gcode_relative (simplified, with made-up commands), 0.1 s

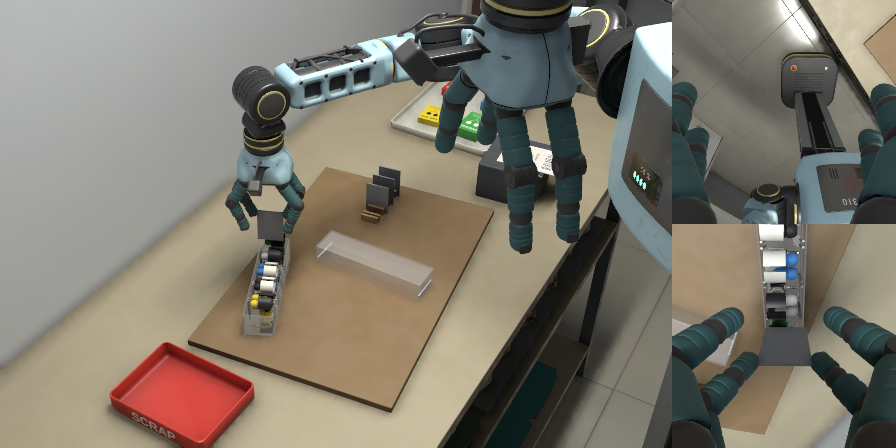R 497 -437 145, 0 0 -100, 91 -42 0, 52, tips 19 -34 131, 19 34 131, -19 28 131, -19 -27 131. L 463 197 634, 0 0 -100, 0 -100 0, 112, tips 19 66 131, 19 -66 131, -19 -66 131, -19 66 131. Base. Camera 766 705 1040, -25 -75 -61, -95 32 0

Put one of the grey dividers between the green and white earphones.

T1 G91 G1 X1.0 Y-0.7 Z-5.5 A0.9 B1.7 C0.3 S52.8
